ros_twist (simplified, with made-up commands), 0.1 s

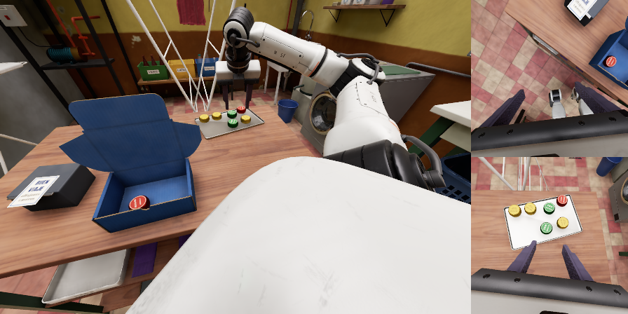R 423 -560 948, 23 -34 -91, -81 -59 2, 66. L 441 155 1001, 0 0 -100, 0 -100 0, 128. Base. Head -57 43. Camera 115 -70 1215, 40 -61 -68, -84 -54 0

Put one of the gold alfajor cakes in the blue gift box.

right_twist: {linear: {x: 0.044, y: -0.207, z: -0.127}, angular: {x: 0.00, y: -0.06, z: -0.15}}
right_gripper: {position: 0.066}
left_twist: {linear: {x: 0.000, y: 0.000, z: 0.000}, angular: {x: 0.00, y: 0.00, z: 0.00}}
left_gripper: {position: 0.128}
cmd_vel: {linear: {x: 0.000, y: 0.000}, angular: {z: 0.00}}
head: {pan: 0.00, tilt: 0.00}
